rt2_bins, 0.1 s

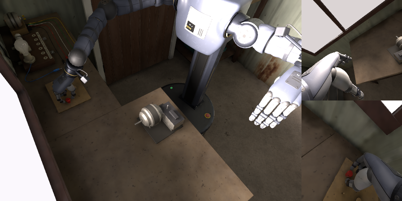R 748 -214 854, 0 0 -100, 99 -17 0, 17, tips 15 24 124, 15 69 126, 7 43 74, -10 40 66, -22 39 60. L 415 448 1171, 0 0 -100, -100 0 0, 96, tips 15 12 123, 21 -106 124, 4 -106 125, -13 -107 122, -28 -104 102. Base. Camera 904 433 1652, -44 -38 -81, -71 71 5

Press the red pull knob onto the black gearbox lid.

0 128 128 128 128 128 128 224 128 132 128 129 124 128 128 128 128 128 128 128 128 128 128 128 128 128 128 128 128 0 128 128 128 128 128 128 128 128 128 128 128 128 128 128 128 128 128 128
